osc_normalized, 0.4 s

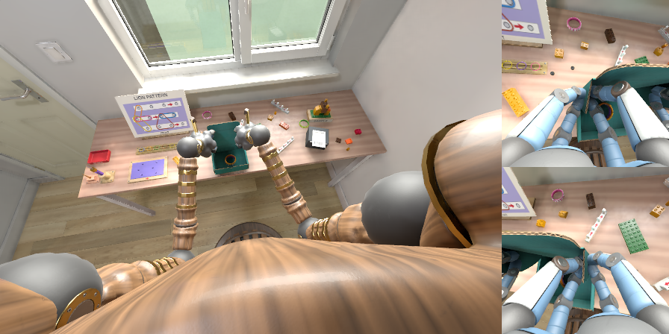R 644 -88 927, 59 16 -79, -53 -65 -54, 5, tips 0 -10 180, 16 1 179, 3 14 181, -11 1 180. L 644 89 929, 59 -16 -79, 53 -66 53, 14, tips 0 21 177, 11 1 180, 2 -13 181, -10 2 180. Base. Camera 95 -13 1710, 42 -9 -90, -22 -98 0

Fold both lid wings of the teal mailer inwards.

[-0.103, 0.039, -0.046, 0.111, -0.227, -0.159, 1.00, 0.000, 0.066, -0.042, -0.093, -0.004, -0.064, 0.005, -0.090, -0.063, 0.094, 0.000, -0.065, -0.105, -0.040, -0.049, -0.122, -0.234, 0.160, 1.00, 0.000, -0.041, -0.024, -0.073, -0.004, -0.053, 0.003, 0.069, -0.054, 0.071, 0.000, -0.054, 0.000, 0.000, 0.000]
